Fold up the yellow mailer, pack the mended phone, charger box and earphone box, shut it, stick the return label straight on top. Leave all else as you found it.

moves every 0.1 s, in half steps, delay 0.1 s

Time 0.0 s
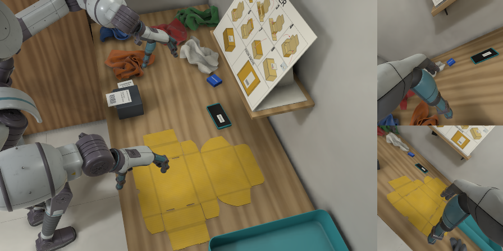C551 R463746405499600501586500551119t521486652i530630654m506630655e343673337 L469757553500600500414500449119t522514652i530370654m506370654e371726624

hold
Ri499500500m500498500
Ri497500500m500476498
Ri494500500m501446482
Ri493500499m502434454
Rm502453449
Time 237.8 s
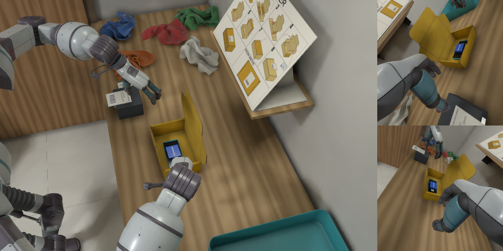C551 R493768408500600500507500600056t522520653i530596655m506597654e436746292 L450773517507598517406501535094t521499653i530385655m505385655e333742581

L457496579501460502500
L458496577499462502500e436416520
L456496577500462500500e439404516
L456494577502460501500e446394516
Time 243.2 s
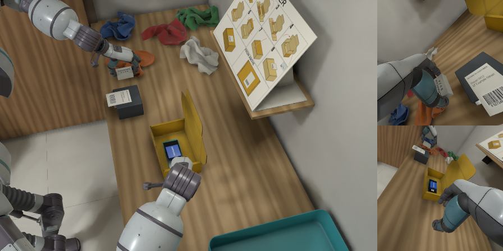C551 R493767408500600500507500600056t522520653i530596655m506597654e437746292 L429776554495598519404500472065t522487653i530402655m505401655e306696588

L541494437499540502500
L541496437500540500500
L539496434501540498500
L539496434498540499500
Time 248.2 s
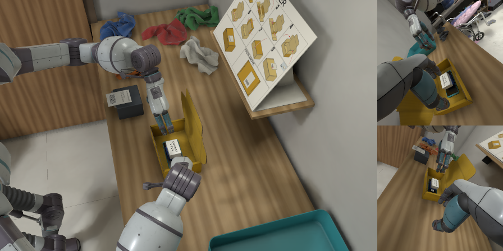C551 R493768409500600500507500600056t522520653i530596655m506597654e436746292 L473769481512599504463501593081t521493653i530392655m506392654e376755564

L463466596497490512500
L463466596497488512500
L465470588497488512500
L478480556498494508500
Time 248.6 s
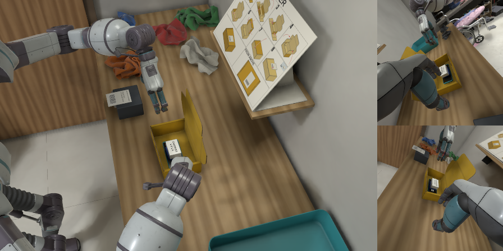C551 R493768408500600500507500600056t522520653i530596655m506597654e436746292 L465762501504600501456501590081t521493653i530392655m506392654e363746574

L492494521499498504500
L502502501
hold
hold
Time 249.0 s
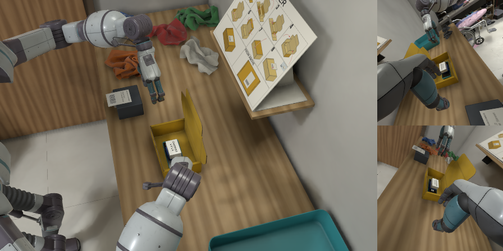C551 R493768408500600500507500600056t522520653i530596655m506597654e436746292 L462760508500600500453500588081t521493653i530392655m506392654e358743577

hold
Li499499500
Lt500504501i499493501m500496501
L500500500t501512501i500486501m500489501
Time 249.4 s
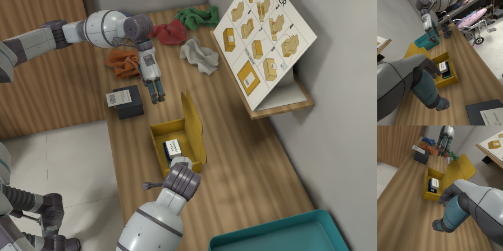C551 R493767409500600500507500600056t522520653i530596655m506597654e436746292 L462760508500600500453500588081t521493653i530392655m506392654e358743577

Lt501517499i500486500m500483500
Lt501515498i500488498m500483499
Lt500509498i500493498
hold
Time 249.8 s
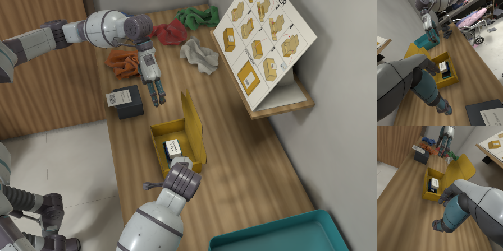C551 R493768408500600500507500600056t522520653i530596655m506597654e436746292 L462760508500600500453500588114t522510653i530375655m506375655e358743577

Lm500498500
hold
R505494505501492498500t500497500i500504499m500503500 L506496502500506500500t500496501i500503501m500504500
R514486516501478496500t500493500i500507499m500507500 L518492503501516496500t500493501i500507501m500508500
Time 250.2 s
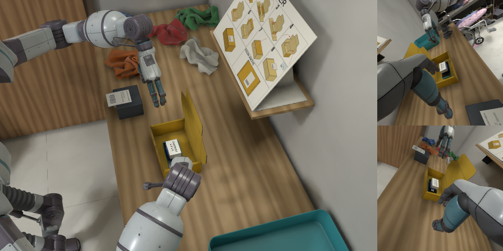C551 R493767409500600500507500600057t522520653i530596655m506597654e436746292 L462760508500600500454500589119t521513652i530371654m506370655e358743577

R522478525500468494500t500490500i500510500m500510500 L528488506502524494500t500490501i500510501m500511500
R524476527500464494500t500489500i500510500m500511500 L529488508504526495500t500490500i500510500m500511500
R524474525502466494500t500489500i500510500m500510500 L529486508504528495500t500495500i500508499m500505500
R523474523502466494500 L528486506504528495500t500495500i500503500m500505500
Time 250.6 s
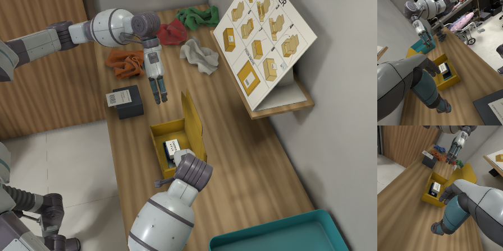C551 R498763413504600501484500599080t521508653i530608655m506609654e443746300 L468757509504600501469500595098t522501653i530384655m506383654e365743575

R523474523500466494500 L528486506502526494500m500501500
R524474525500466494500 L528486506502526494500t500491501i500503501m500504500
R524476527500466494500 L527488508504526495500t500499500i500499500m499500500
R524476525500466494500 L527486508504526493500t500495500i500502500m500502500
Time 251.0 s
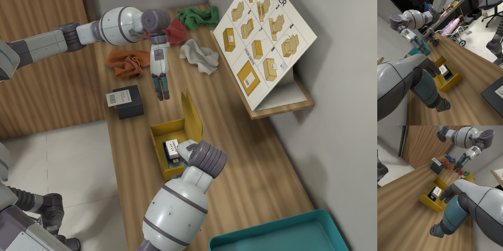C551 R503757419508600504460500592090t521503653i530613654m506613654e451745310 L474754511508600501489500599088t522495654i530387655m506386654e374743571

R524474525500466494500 L529486506502526492500t500502499i500498499m500501500
R522474525502466494500 L528486506502526494500t500501500
R522476525502466494500 L527486508504526495500t499503500i500500499
R524476525500466494500 L527486508504526495500i500501500
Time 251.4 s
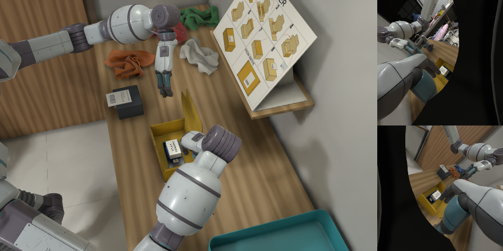C551 R508752424511599507438501578090t521503653i530613654m506613654e459742321 L480751512513599500508498600089t522496653i530385654m506387654e382741568

R519478520500472494500 L522490504504522495500t500501500
L512496501
hold
hold
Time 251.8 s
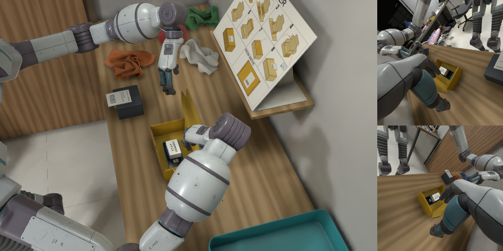C551 R511749428513599509426503568090t521503653i530613654m506613654e464739329 L484750513516599500520496598090t521497653i530386654m506387654e389739565

R500498500
hold
hold
R502502501
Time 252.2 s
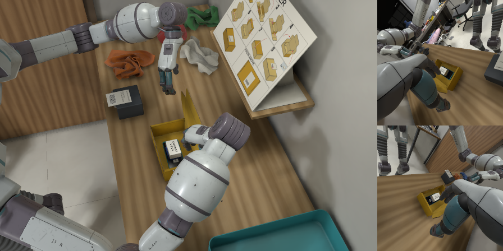C551 R511749427513599509427504568090t521503653i530613654m506613654e464739329 L484750513516599501520496598090t521497653i530386654m506387654e389739565

R502502501
hold
hold
R494516528e503502511 L511516476
R489532555 L524532451
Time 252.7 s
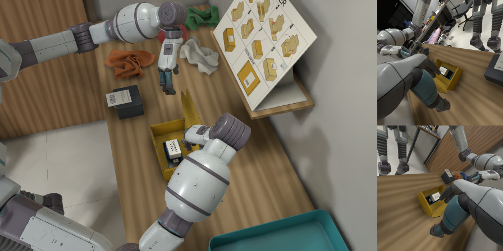C551 R511749428513599509427504568090t521503653i530613654m506613654e464739329 L484750513516599501520496598090t521497653i530386654m506387654e389739565

R487542569 L530542438
R489540568 L531542440500502500500
R487538567 L529540440e529516471
R485536562500502500500 L526536443
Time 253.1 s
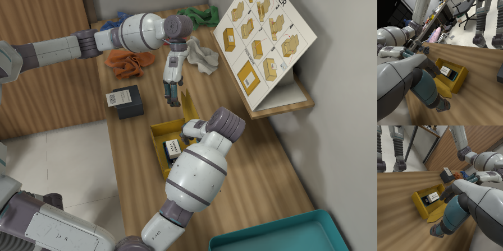C551 R509756440513599509427504568090t521503653i530613654m506613654e465742337 L489757502516599501520496598090t521497653i530386655m506387654e394743560

R489524539 L517520463
R496508513
R500500500502500499500 L500500500
hold
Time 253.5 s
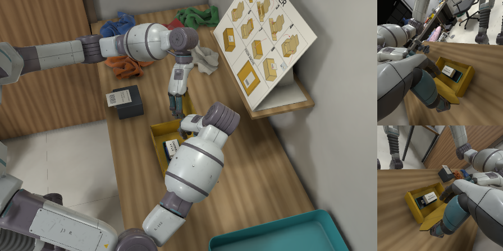C551 R507762449513599508427504569090t521503653i530613654m506613654e465745343 L493762494516599501521496598090t521497653i530386655m506387654e398745555

R501500498t500504500i500498500m500498500 Lt500499500i500502500m500502500
R501498498502506501500t500507500i500494500m500495500 L499500502498494499500t500495500i500506500m500505500
R501498498502512501500t500510500i500491500m500491500 L499498502498488499500t500492500i500509500m500508500
R499500498502514501500t500511500i500490500m500490500 L498498501498486499500t500489500i500510500m500510500
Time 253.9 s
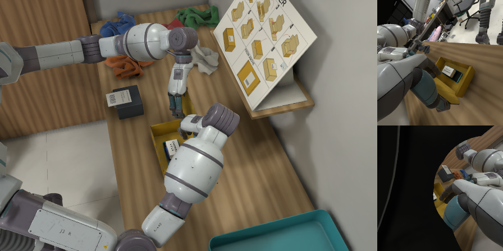C551 R507761449513599509428503570085t521506653i530610654m506611654e465745342 L493762494516599500519497598087t521496653i530389654m506389654e398746556

R497498497502516501500t500512500i500489500m500489500 L496498501496484499500t500489500i500510500m500511500
R493498494504518501500t500511500i500489500m500489500 L491500502496482499500t500490500i500511500m500511500
R491498493504520501500t500510500i500489500m500489500 L487498501496480499500t500490500i500511500m500511500
R490500493504522501500t501509500i500495500m500490500 L485498500497478497500t501491500i500506500m500505500
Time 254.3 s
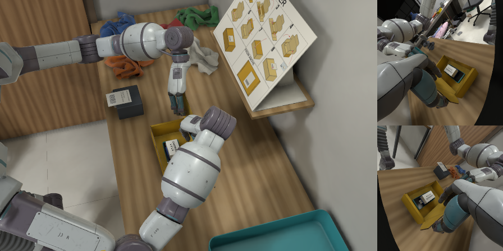C551 R506761448514599509437502578060t520518653i530597655m506599655e463747338 L492762494516599500508499600062t521484653i530402655m506402655e394747558

R488498492504524501500t502497500i500495500m500494499 L486498498496476499500t501502500i500505500m500506500
R487498496506526502500m500493499 L487498494494474498500t502497499m500503499
R488498499506530502500t504511499i500493499m500495498 L490498493494470498500t503484498i500510498m500507498
R485500502506532502500t505527496i500487497m499491497 L488500490494470498500t505470495i500517496m500511497
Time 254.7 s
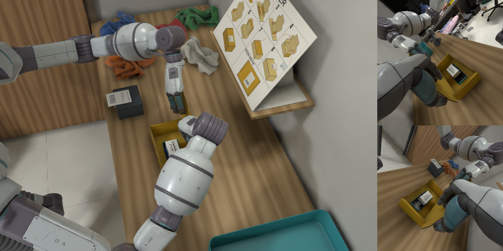C551 R504761447515598510450499587054t517517653i530589655m507594655e460749333 L489761494517598500491501600054t518482653i530410655m506406655e388749561

R484498504506532502500t506537492i500481495m499489496e482510468 L489498489494470498500t505469493i500518495m500511497
R483498508506530500500t505529493i500487496m500492498 L492498485495470496500t504474493i500512497m500510498
R484498512506526500500t503518495i500492498m500492499 L495498482495474496500t502488497i500506499m500508499
R486500515506524502500t501503500i500500501m500495501 L496500478494476498500t500500501i500499502m499505501
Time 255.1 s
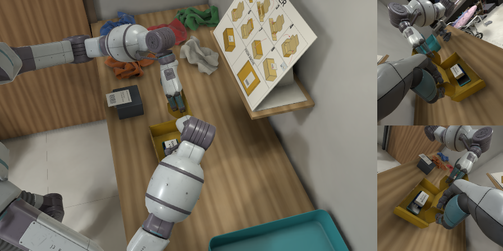C551 R501761447516598510471495596013t522544649i530571650m506583652e456752327 L487761492519598501470505595011t522456649i530429650m507418652e381752563

R487498517506524502500t500496503i500503503 L498498479496476499500t500505503i500497503
R488500520504518501500t500495503m500499502 L500500477496482499500t500505503m500501502
R488500520502510501500t499487504i500512503m500505502 L502502478498490499500t499514503i500487503m500492502
R492502521502506501500t499484502i500514502m500508501 L506502479498494499500t499517502i500484502m500488501
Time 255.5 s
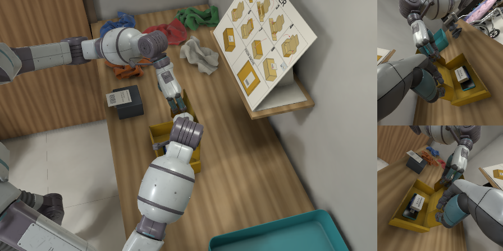C551 R498760451516598510487492599014t522542651i530573652m506579653e454754326 L487761487519598501455508589014t522460652i530428653m506423653e379754563

R496502513t499484502i500513502m500509501 L506502485t500516501
Rt500489500
Rt500494500i500502500 L500500500
Rt500499500 L500500500t501499500
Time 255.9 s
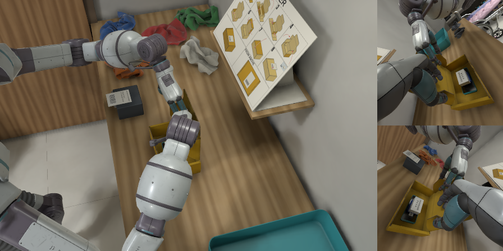C551 R497761453516598510489491599045t521522654i530588655m506588655e455755328 L488761484519598501453509588047t521479654i530412655m506412654e380755561

R499500502t500502500 L501500498t501497500
R496500505500502500500t501505500 L501500496500498500500t501495500
R495500505t501506499 L502500494t501493500
Rt501507499 Lt501492499
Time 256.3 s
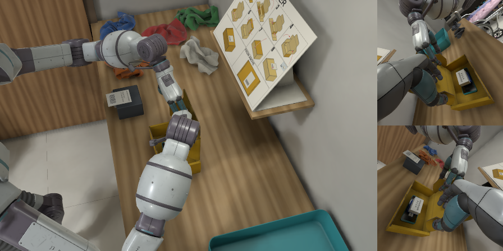C551 R497761454517598510490491599048t521520654i530588655m506588655e455755328 L488761484519598501452509587048t521480654i530412655m506411654e380755561

Rt501507499 Lt501492499
Rt500507499 Lt501493499
Lt501494500m500499501
R497496503t500502500i500499500m500499500 Lt500496500i500498500m500497501
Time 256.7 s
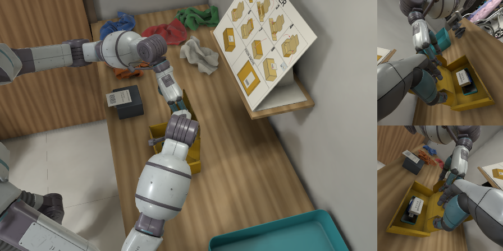C551 R497761454516598510491491599042t521525653i530588655m506587655e454755328 L488761484520598501452509587042t522474653i530412655m506412654e380755561

R484466500500500500500t500499500i500496500m500495500 L494488498t500501500i500494500m500493501
R469428493500502500500i500495500 L484474500t500503499m500492500
R469414498499514504500t500503500i500499500m500500499 L477464500t500504500m500492500
R479428509498526508500t501509499i500497499m500499499 L475464499m500499499
